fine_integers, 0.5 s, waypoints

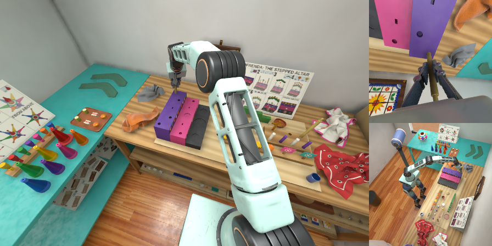R 671 432 200, 36 20 -91, -50 87 0, 15. Base. Camera -9 157 751, 59 19 -79, 30 -95 0
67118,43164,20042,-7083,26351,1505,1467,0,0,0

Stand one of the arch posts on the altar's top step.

67078,43151,19945,-7088,26400,1499,3074,-2,-14,1
